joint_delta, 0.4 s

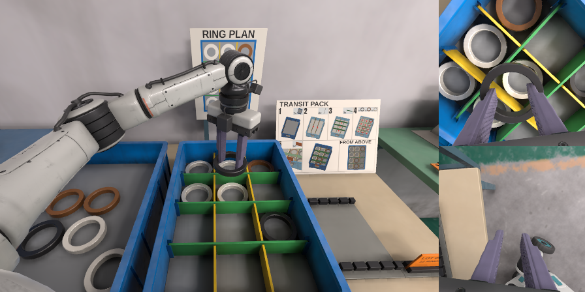R joints 105 84 -90 111 -84 103 -79, 370 -430 954, 0 0 -100, -96 -29 0, 28. L joints 84 33 -70 77 82 -106 32, 545 215 926, -1 1 -100, -17 -99 0, 48. Torso joints 307. Base. Camera 148 41 1292, 72 38 -58, 47 -89 0

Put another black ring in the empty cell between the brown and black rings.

R501499501499502502500500 L514346473366478532521503 T499 B500500500
